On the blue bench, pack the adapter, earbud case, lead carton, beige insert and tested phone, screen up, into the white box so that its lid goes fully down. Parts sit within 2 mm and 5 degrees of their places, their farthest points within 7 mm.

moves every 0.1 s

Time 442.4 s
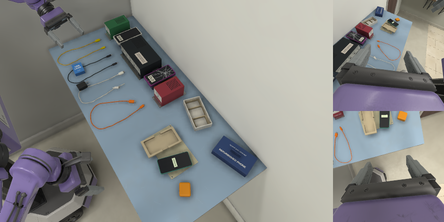C559 R445687305539590519547499412094e381693249 L404678443566550444436499424094e289623461

hold
R501500501
R503500505499497499500
R507500512497493499500
R512500522495488498500e517488504
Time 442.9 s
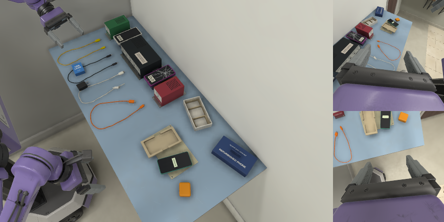C559 R447687307539590520550497413094e382693249 L404678443566550444436499424094e289623461

R517501532493483497500e524482507
R521504544493477496500e529477511
R522508557493473496500e536477516
R520514570493469496500e541478523
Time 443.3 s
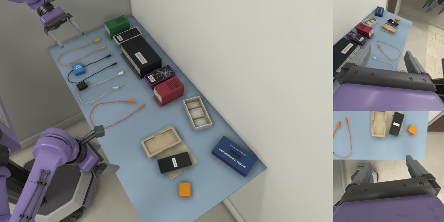C559 R454689322537591521571488430094e393685253 L404678443566550444436499424094e289623461

R515521582494465497500
R508528593497462498500
R498536602500460499500e548488543
R484544608503459501500e547497551
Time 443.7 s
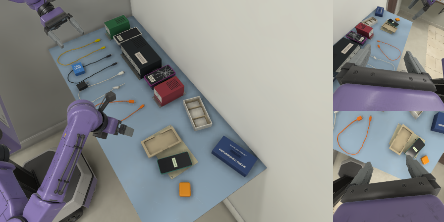C559 R458698355526591531594483471094e411678266 L404678443566550444436499423094e289623461

R470550610506460504500e544506557
R455553609509462506500e539514561
R443554604511464508500e532519562
R431551596513467509500
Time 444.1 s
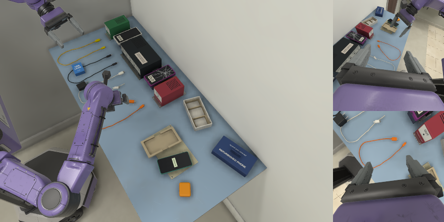C559 R444718395501589545598490518094e427681289 L404678443566550444436499423094e289623461

R425546586515471511500
R422540575515476512500
R424532563514480512500
R428525552513484511500
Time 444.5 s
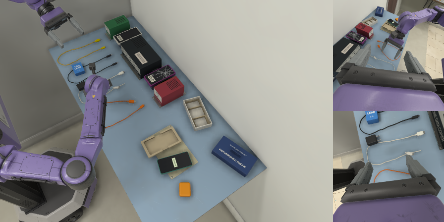C559 R417734424472578555587497549094e432692310 L404678443566550444436499424094e289623461

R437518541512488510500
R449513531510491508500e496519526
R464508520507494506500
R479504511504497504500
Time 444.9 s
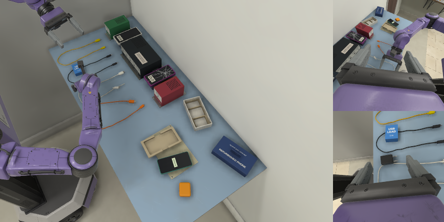C559 R397739437456567559580500560094e430700321 L404678443566550444436499424094e289623461

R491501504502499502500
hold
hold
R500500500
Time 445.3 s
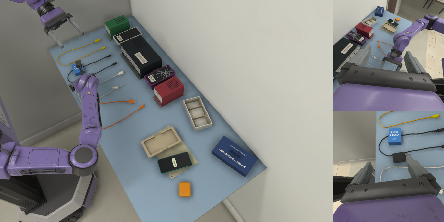C559 R394740438454566560580500560094e430701322 L404678443566550444436499424094e289624461

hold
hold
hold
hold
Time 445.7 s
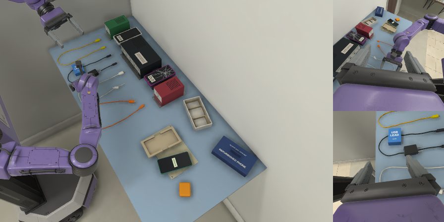C559 R394740439454566560580500560094e430701322 L404678443566550444436499424094e289624461

R502500504500500500473
R504500509
R509500518
R513500525
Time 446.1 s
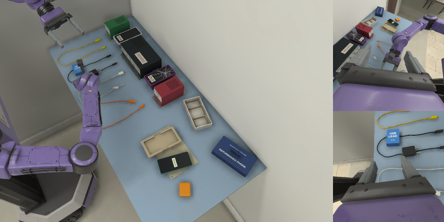C559 R396740442454566560580500560067e430701325 L404678443566550444436499424094e289624461

R515500530
R514500530
R511500524
R508500516
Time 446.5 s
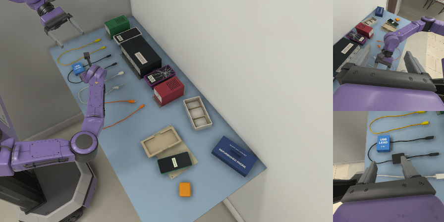C559 R401740452454566560579500561067e428701335 L404678443566550444436499424094e289624461

hold
hold
R500500500
hold
hold
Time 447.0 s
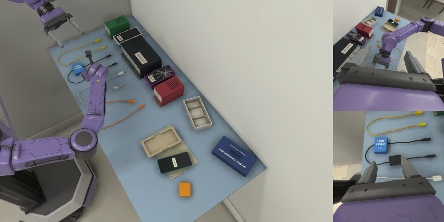C559 R402740454454566560580500560067e427701337 L404678443566550444436499424094e289624461

R500501504
R500503508
R499506516
R498509521
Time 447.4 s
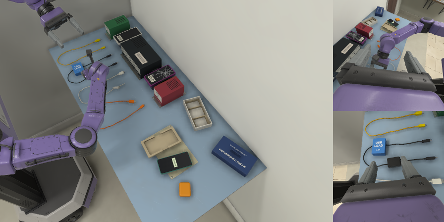C559 R402741458454566560580500560067e426701340 L404678443566550444436499424094e289624461

R498512522
R498514519500501500500
R499515512
R500515505
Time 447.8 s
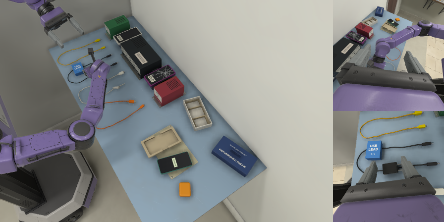C559 R402747464454566560580500560067e423703347 L404678443566550444436499424094e289624461

R501513501
R500509500
hold
hold
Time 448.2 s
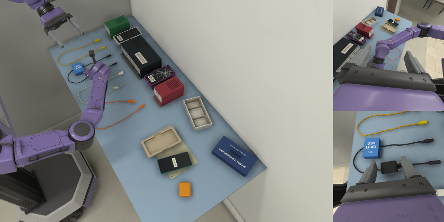C559 R402750465455566560580500560067e422705348 L404678443566550444436499424094e289624461

hold
R500500499500500500476
hold
hold
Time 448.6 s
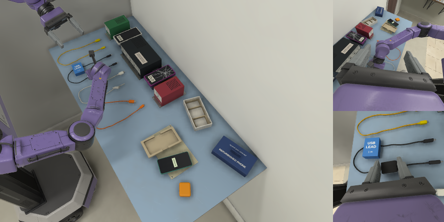C559 R402750464455566560580500560046e422705348 L404678443566550444436499424094e289624461

hold
hold
R500500500500500500495
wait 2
R500497500
R500494500
R503488499
R507483497
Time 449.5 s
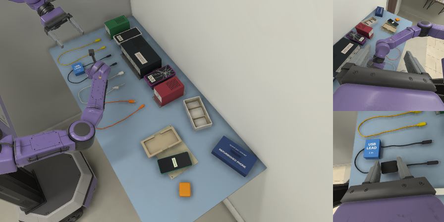C559 R402747464455566560580500560046e422704348 L404678443566550444436499424094e289624461

R518479492
R528480487500501500500
R541482481500502500500
R548485478500502500500
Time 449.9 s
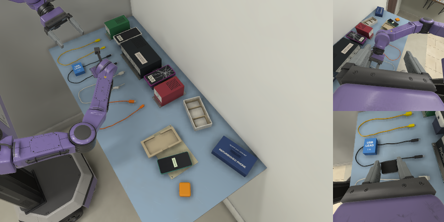C559 R414740459456566561581500559046e426701343 L404678443566550444436499424094e289624461

R553486476500502500500
R552487476
R548488478500502500500
R541490481
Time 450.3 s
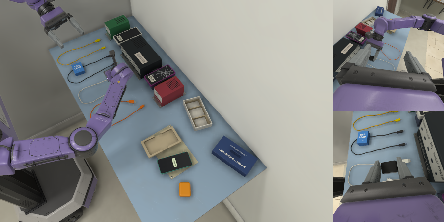C559 R432735450457565562582500557046e428698337 L404678443566550444436499424094e289624461

R530493487
R519495492
R509498496
R503499498500501500500
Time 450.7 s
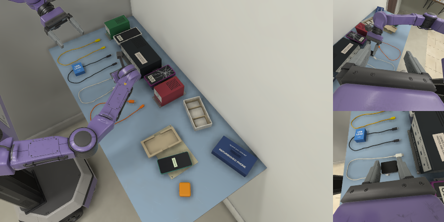C559 R439734447457566562583500556046e429696336 L404678443566550444436499424094e289624461

hold
hold
hold
hold
B500500493
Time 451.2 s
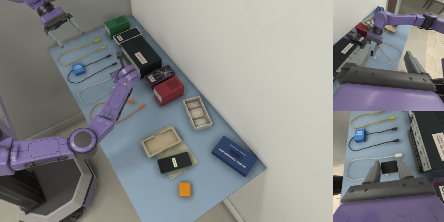C559 R439734447458565563583500556046e429696335 L404678443566550444435499424094e289624461

B500500482
R501499499 B500500467
L501500498 B500500455
R502500498 B500500444
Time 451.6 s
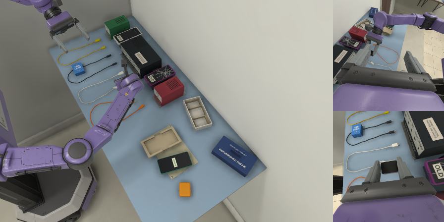C559 R448734433465566567588500547046e427696325 L413678433560550437428499431094e298624463

R501500498 L501500498 B500500435
B500500429
B500500424
L500499499 B500500422
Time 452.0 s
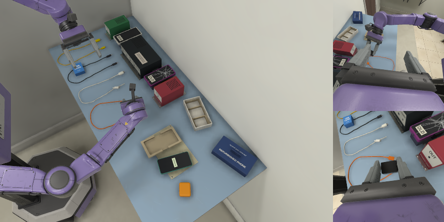C559 R461734402479566573596500527046e418696302 L426678410545550426415499447094e320624463

B500500422
B500500426
B500500431
B500500438
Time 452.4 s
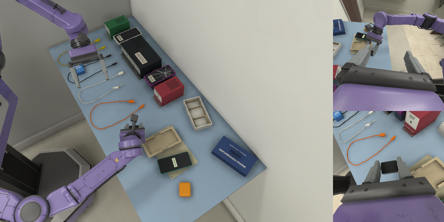C559 R467734369495565576600500506046e403696280 L435678384528550418406499467094e342623458

B500500447
B500500458
B500500471
R500500502 L499500502 B500500484
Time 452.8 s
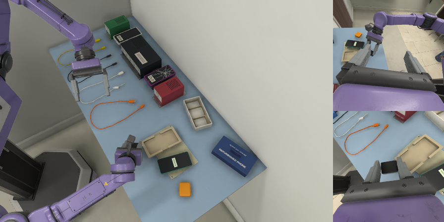C559 R467734351504565576600500495046e392696269 L437678369519550415403499478094e355623453

R500500503 L499500503 B503500495
B511500500
B522500501
B535500501
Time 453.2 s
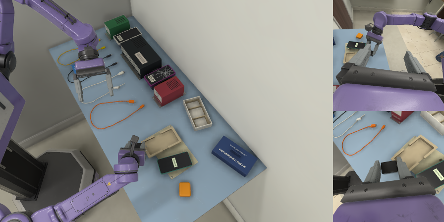C559 R472733351504566575600499494046e396696268 L442677370519550415403500478094e360623453

B546500501
B554500500
B560500500
B565500500
